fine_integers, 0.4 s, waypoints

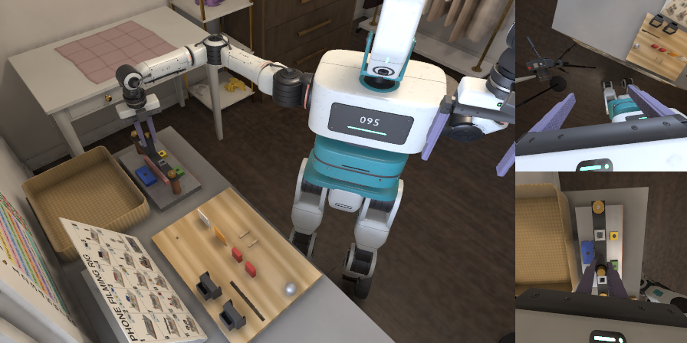R 160 -702 183, 0 -1 -100, -74 68 0, 25. L 324 184 535, 0 0 -100, 0 -100 0, 128. Base. Camera 915 -40 1052, -63 -22 -75, -32 95 -1
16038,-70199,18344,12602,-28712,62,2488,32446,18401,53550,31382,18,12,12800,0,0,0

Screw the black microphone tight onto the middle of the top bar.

16061,-70362,18771,12604,-28727,40,1888,32478,18286,53598,31395,16,6,12800,2,-9,0
